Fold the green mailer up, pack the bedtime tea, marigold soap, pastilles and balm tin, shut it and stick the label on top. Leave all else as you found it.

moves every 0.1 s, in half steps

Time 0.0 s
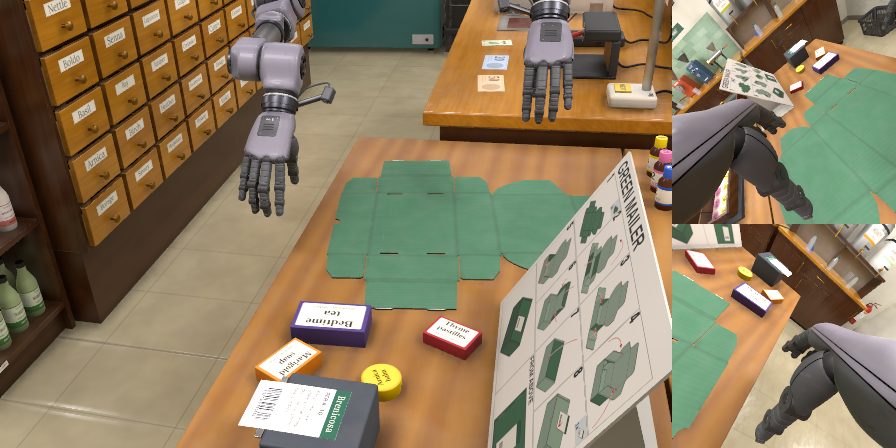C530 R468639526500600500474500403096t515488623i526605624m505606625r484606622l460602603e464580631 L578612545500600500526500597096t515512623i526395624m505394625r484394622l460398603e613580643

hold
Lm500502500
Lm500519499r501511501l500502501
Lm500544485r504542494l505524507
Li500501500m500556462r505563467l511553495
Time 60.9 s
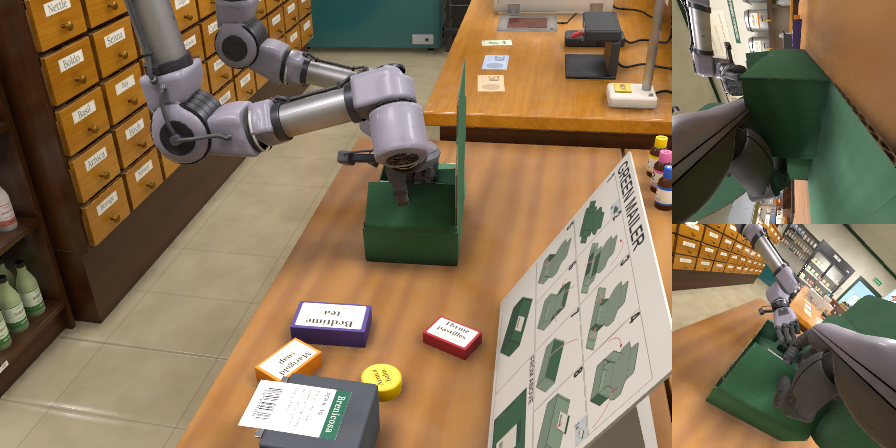C530 R519635508505598521521479595000t516538606i522557611m505545564r488542557l472540552e438595498 L540656558574553458527534590000t511465607i521452607m505454562r488457555l472460551e444595614

R490502465507498500500t500499500
R490502465504498499500t500499500i500501499
R489504464504500499500t500497501i500503500
R489508461504500499500t500491502i501508500m500499503r500499502l500499502
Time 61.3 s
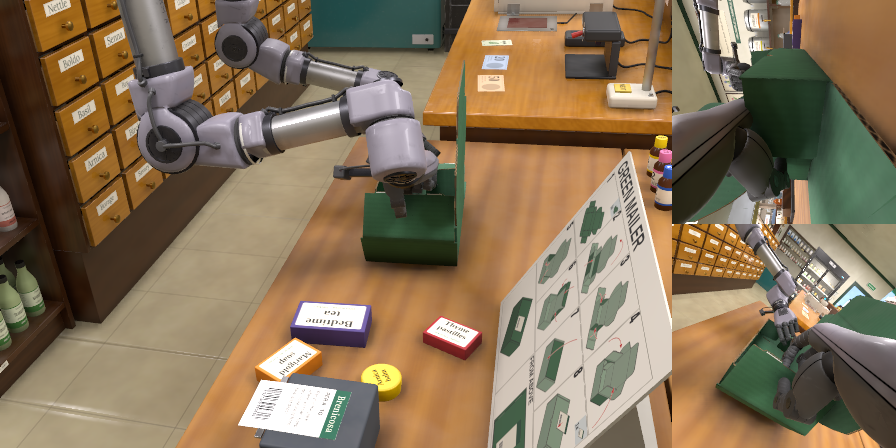C530 R517635500506597525520474594002t516535607i522559610m505545565r488542558l472540552e436594488 L540656558574553458527534590000t511465607i521452607m505454562r488457555l472460551e444595614

R487512458504500499500t499486502i501510500m500499505r500499505l500499504
R488508457506500498500t499481500i501511499m500499507r500498506l500499505
R488502459507500500500t499486500i501511500m500500506r500499505l500499505
R489484461509500499500t500490503i501511501m500500504r500499504l500499504
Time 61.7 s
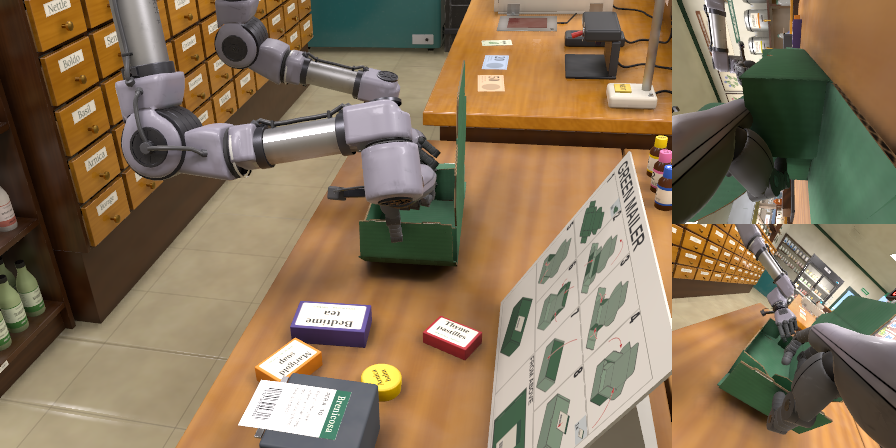C530 R515636491506595530520469593027t515516608i523572610m505544572r489540564l473538557e434592477 L540656558574553458527534590000t511465607i521452607m505454562r488457555l472460551e444595614

R488470462512500496500t500496503
R484474447515500497500t500499501m500500501
R477486428518500497500m500500501
R472500407520500498500
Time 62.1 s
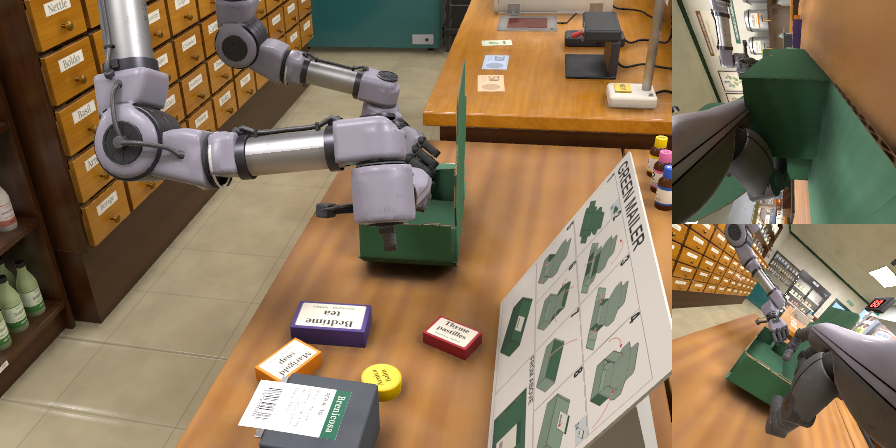C530 R513631481509592539519460590032t515514610i524578611m505544574r489540566l473538559e431586462 L540656558574553458527534590000t511465607i521452607m505454562r488457555l472460551e444595614

R469510399521500495500
R474512413516500496500
R479510436510500497500
R488506469506500498500
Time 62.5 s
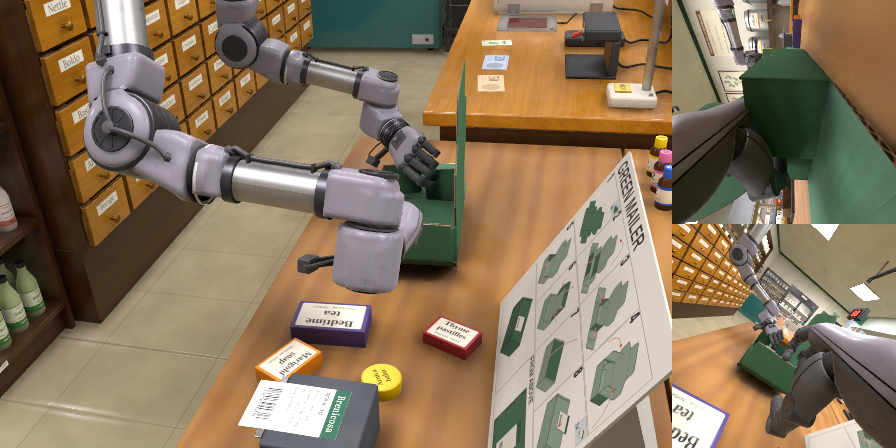C530 R508633463512585551517448583032t515514610i524578611m505544574r489540566l473538559e433579450 L540656558574553458527534590000t511465607i521452607m505454562r488457555l472460551e444595614

hold
R497500500
hold
hold
Rt500499503i500503505m500500504
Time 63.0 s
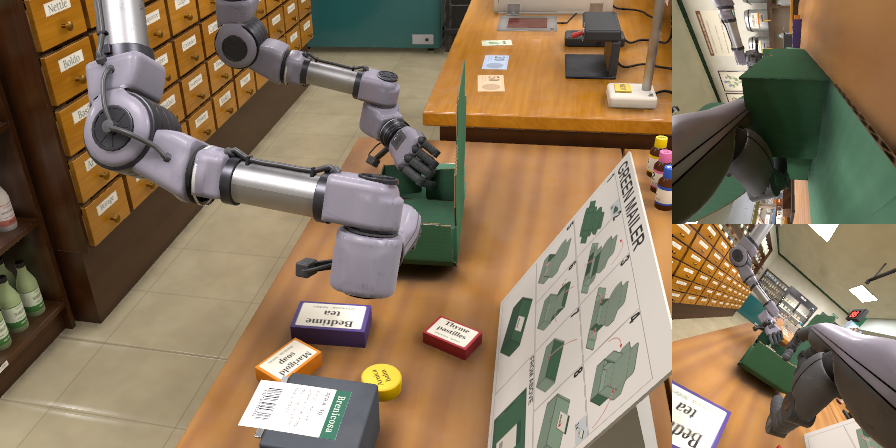C530 R508633462512585551517447583032t515514610i524578611m505544574r489540566l473538559e433578449 L540656558574553458527534590000t511465607i521452607m505454562r488457555l472460551e444595614

Rt500492511i501512513m500505523
Rt500482514i502521514m500528544
Rt500478510i502520508m500552544
Rt500482503i501514501m500555527
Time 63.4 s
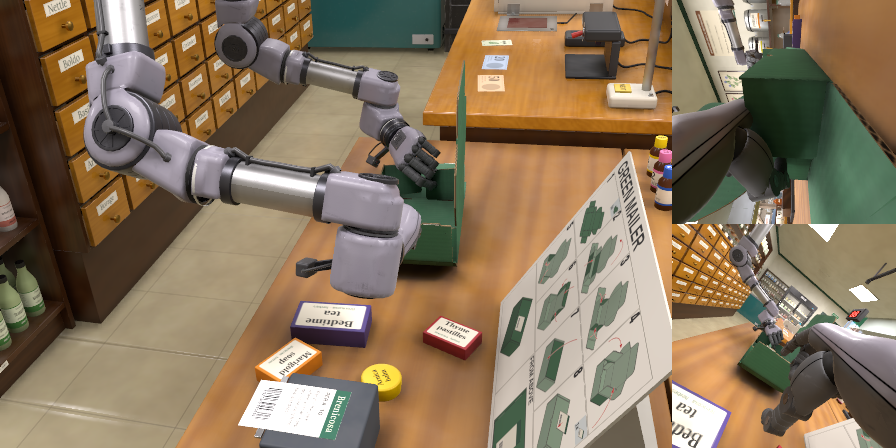C530 R508633462512585551517447583071t515498624i525600626m505567617r489540566l473538559e433578449 L540656558574553458527534590000t511465607i521452607m505454562r488457555l472460551e444595614

Rm500538508
Rt500496499m500518500
hold
Rt500501500i500499500m500500499 Lt508479488i499515487
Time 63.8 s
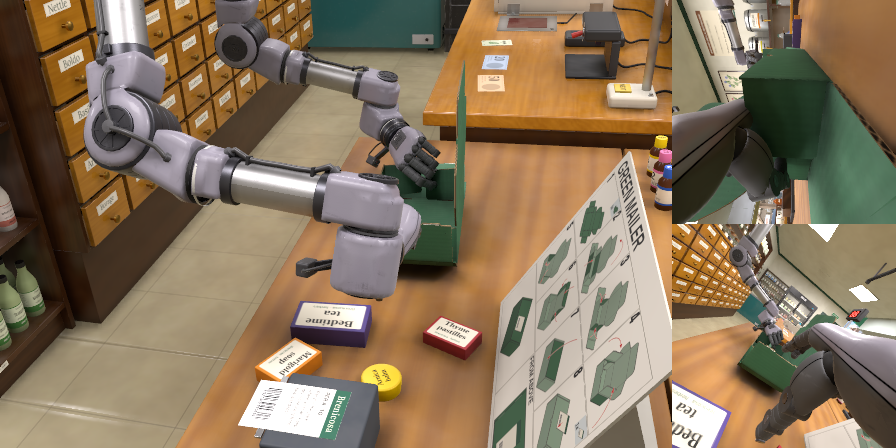C530 R508633462512585551517447583096t515488623i526604625m505605625r489540566l473538559e433578450 L540656558574553458527534590000t511465607i521452607m505454562r488457555l472460551e444595614

R498504501t500504502i500497501m500497501 Lt508478487i499516486
R499508506t500501500i500499500m500498500
R500510510t500503501i500500499m500497501
R501510512498500501500t500510502i500499500m500496500
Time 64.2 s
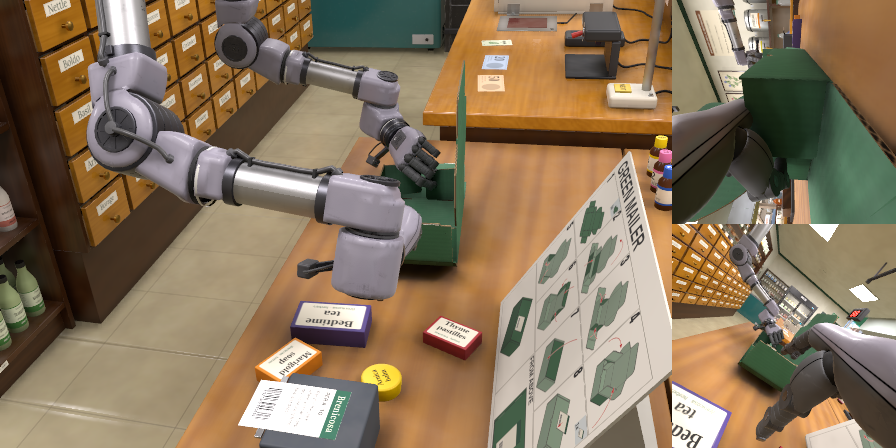C530 R508634464512585551517447583096t515490624i525599626m505603625r489540566l473538559e434579451 L540656558574553458527534590000t511465607i521452607m505454562r488457555l472460551e444595614

R501510512t500524504i500494502m500490501r500501498l500500498
R498510511t500501500i500504499m500498500r500500501l500500501
R498510511t500497498i500504498m500498499r500500501l500500501
R501510512i500502498m500497499
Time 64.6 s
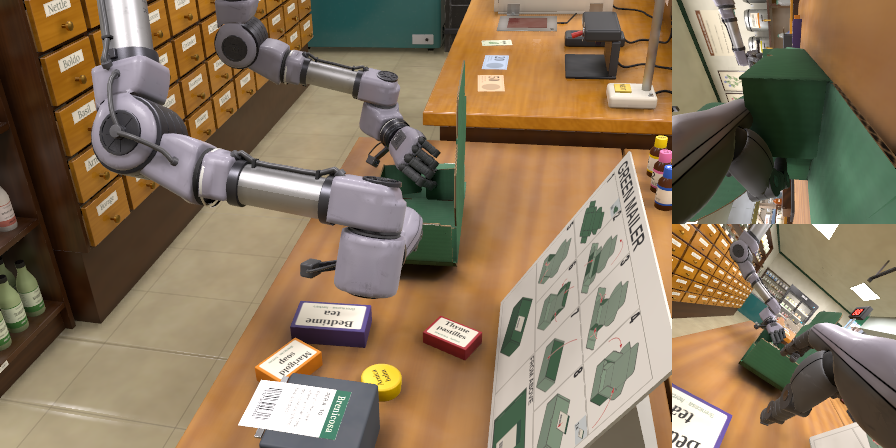C530 R509637467511585551517448584083t515500626i525599627m505598626r489540566l473537559e434581453 L540656558574553458527534590000t511465607i521452607m505454562r488457555l472460551e444595614

R501510512t500499499i500495499
R500510510498500501500t500503499i500497499m500495500
R500510510t500505500i500496500m500495500
R500510510t500505500i500495500m500495500
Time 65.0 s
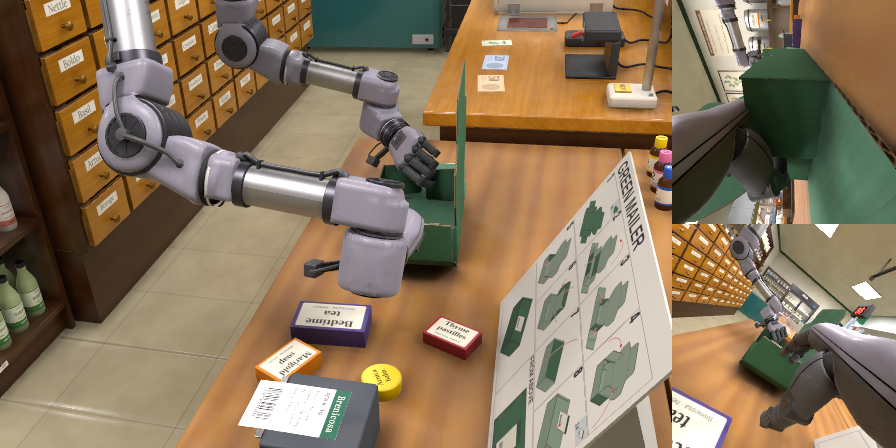C530 R509639469511586550518448584077t515501624i525594625m505592625r489540566l473538560e435582455 L540656558574553458527534590000t511465607i521452607m505454562r488457555l472460551e444595614

R500510510t500506500i499494500m500495500
R501510512t500505500m500495500
R501510512t500505500i500495500m500495500
R498510511t500505500i499495500m500495500
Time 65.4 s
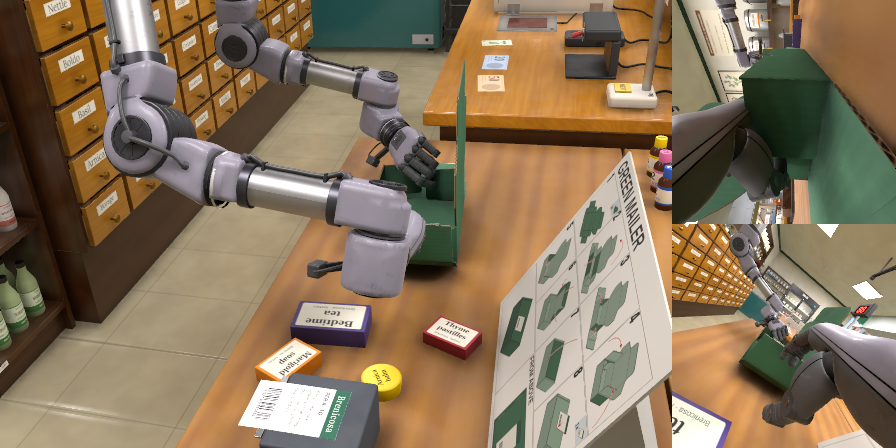C530 R510641472511586550518448584066t515506624i524589625m505587625r489540566l473538560e436584458 L540656558574553458527534590000t511465607i521452607m505454562r488457555l472460551e444595614

R498510511t500505500i499495500m500495500
R501510514t500505500i500495500m500495500
R503508525510500497500t500504500i500497500m500498500
R507506537521500495500t501516499i499492500m500493499r500500497l500500498
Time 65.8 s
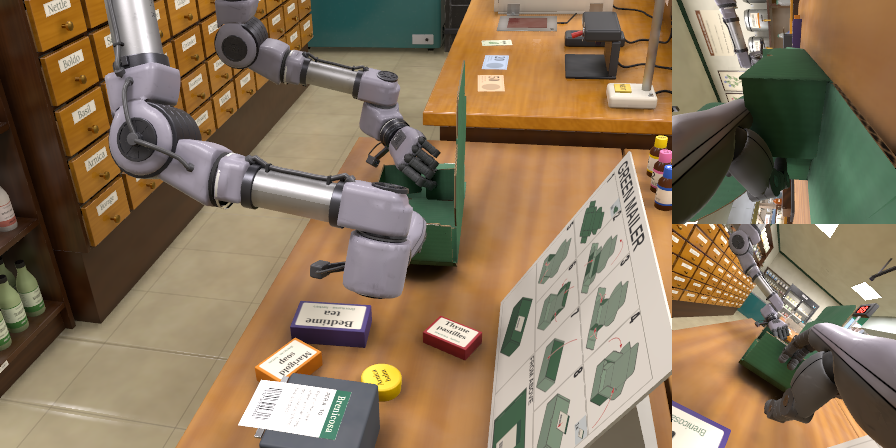C530 R511643475511585551518448583055t515512624i524582625m505581625r489540566l473538560e437585460 L540656558574553458527534590000t511465607i521452607m505454562r488457555l472460551e444595614

R508504549526500496500t499500500i500499500m500499500r500500499l500500499
R510500555526500496500t500504500i500497500m500498500
R509500557521500495500t499494500i500502500m500503501r500500501l500500501
R509500557516500496500t500497500i500501500r500500501
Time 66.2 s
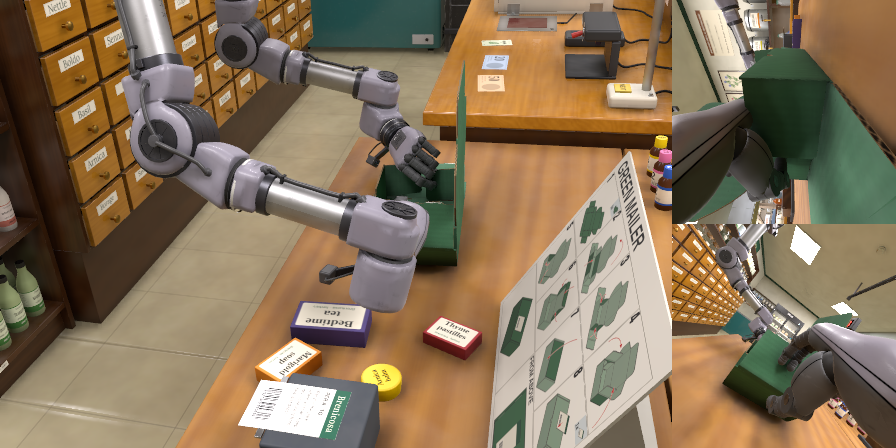C530 R514643488515572568515431571046t515517624i523578625m505578625r489540565l473538559e441587466 L540656558574553458527534590000t511465607i521452607m505454562r488457555l472460551e444595614

R509500560515500497500t500497500i500501500m500501500 L493514497498502497500
R510500562509500499500 L493510497498502494500
R509502560497500502500 L496506498
R509506553482500506500 L496502498498500494500
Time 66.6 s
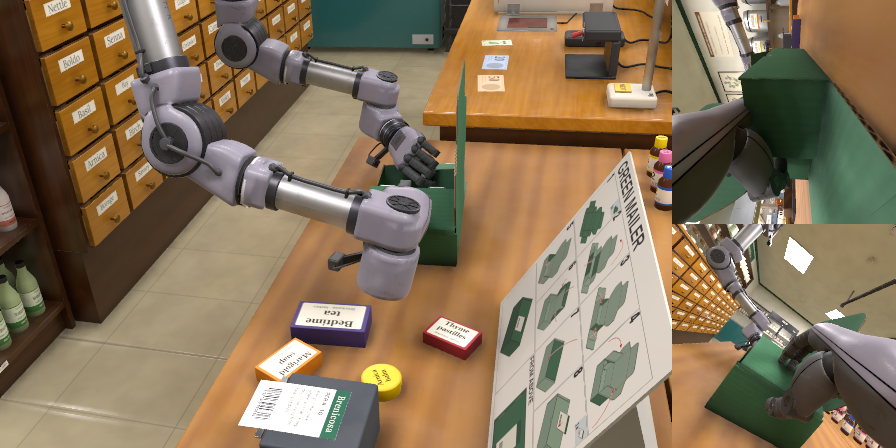C530 R516642500515567572514426566049t515515624i523579625m505579625r489540566l473538559e442590474 L540656558575552458527534590000t511465607i521452607m505454562r488457555l472460551e444596614

R507514544461500508500 L496498498497500492500
R505520534448500510500t500502500i500498500m500499500 L499496498
R504522522444500511500t500504500 L499496498
R505524514448500510500t500509499i500496500m500497500r500500498l500500498
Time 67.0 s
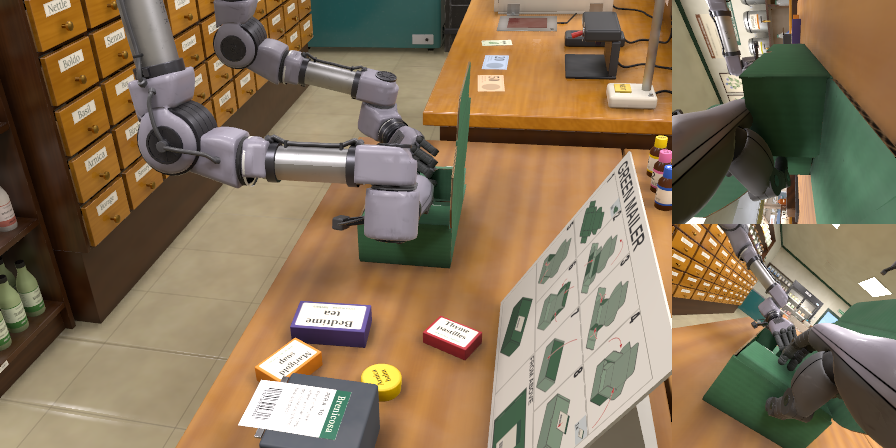C530 R517646508511586549518450585048t515515624i523578625m505579625r489540566l473538559e437594487 L540655557576550458528534590000t511464608i521452608m505454562r488457555l472460551e444596615

R503526508455500510500t500507499
R500524503464500508500t500507500i500497500m500496500r500500498 Lt508474484i499520483
R498522501474498504500t500506500i500497500m500496500
R500520500477496499500i500496500 Lt508476486i499518485
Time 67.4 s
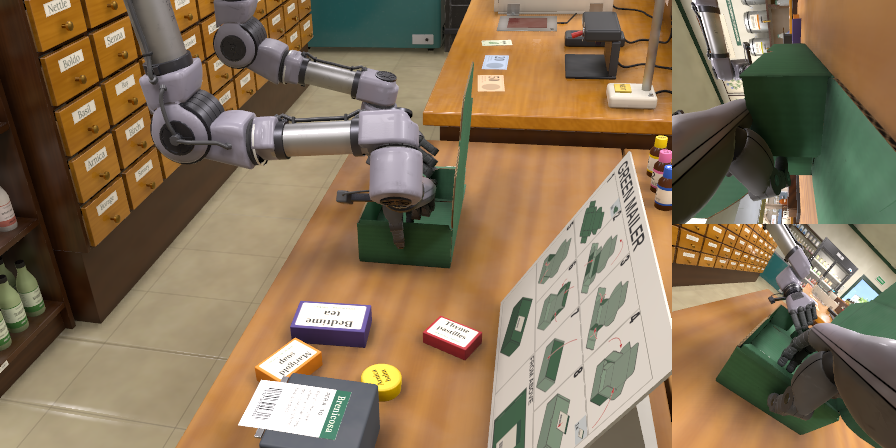C530 R517651508505598519520481596039t515521624i523575625m505575625r489540564l473538557e439595499 L540655557576549458528534590000t511464609i521452608m505454563r488457555l472460551e444595615

R502516499481496494500t500506499i500496499m500497500 Lt508475485i499519484
R500512497483494490500i500495499 Lt508474483i499520482
R499508496488494494500t500506499m500497499r500501499
R499504496493498497500t500506499i500496500m500497499l500501499
